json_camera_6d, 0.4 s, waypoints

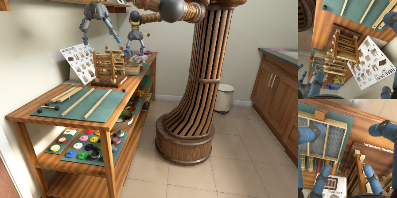R -112 -398 1489, -1 90 44, -63 33 -70, 119, tips 0 -69 179, 68 0 179, 0 69 179, -69 0 179. L -286 -359 1005, -7 76 65, -54 52 -66, 180, tips 0 100 179, 146 0 157, 0 -99 179, -145 0 158. Base. Camera 1302, 0 -90 -44
{"right": {"position": [-0.112, -0.398, 1.489], "rotation": [0.775, 0.281, -0.566, -0.632, 0.333, -0.700], "gripper": 0.119, "thumb": [0.000, -0.069, 0.179], "index": [0.068, 0.000, 0.179], "middle": [0.000, 0.069, 0.179], "ring": [-0.069, 0.000, 0.179]}, "left": {"position": [-0.286, -0.359, 1.005], "rotation": [0.841, 0.394, -0.370, -0.536, 0.522, -0.663], "gripper": 0.180, "thumb": [0.000, 0.100, 0.179], "index": [0.146, 0.000, 0.157], "middle": [0.000, -0.099, 0.179], "ring": [-0.145, 0.000, 0.158]}, "base": [0.000, 0.000, 0.000]}

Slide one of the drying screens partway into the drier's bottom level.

{"right": {"position": [-0.164, -0.378, 1.621], "rotation": [0.580, 0.368, -0.727, -0.815, 0.252, -0.522], "gripper": 0.119, "thumb": [0.000, -0.069, 0.179], "index": [0.068, 0.000, 0.179], "middle": [0.000, 0.069, 0.179], "ring": [-0.069, 0.000, 0.179]}, "left": {"position": [-0.286, -0.359, 1.005], "rotation": [0.841, 0.393, -0.371, -0.536, 0.522, -0.663], "gripper": 0.180, "thumb": [0.000, 0.100, 0.179], "index": [0.146, 0.000, 0.157], "middle": [0.000, -0.100, 0.179], "ring": [-0.146, 0.000, 0.158]}, "base": [0.000, 0.000, 0.000]}
